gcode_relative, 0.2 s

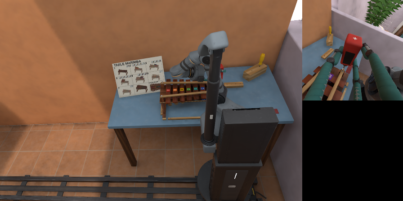R 335 58 379, 25 -91 -33, -41 -41 81, 60. Base. Camera -740 295 1329, 67 15 -73, 6 -99 -15

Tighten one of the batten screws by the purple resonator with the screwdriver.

G91 G1 X0.0 Y0.0 Z0.0 A0.0 B0.0 C0.0 S50.7
